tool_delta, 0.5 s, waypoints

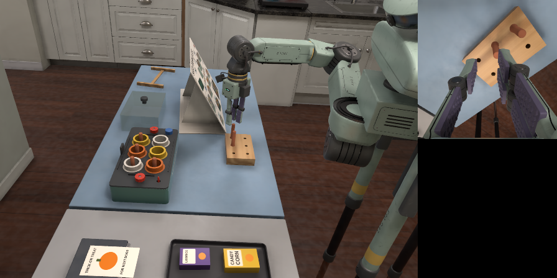R 113 559 976, 0 100 0, 69 0 72, 27. Base. Camera 710, 3 55 83, 100 -5 0

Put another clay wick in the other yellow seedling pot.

R498516500500500498500 B500500500
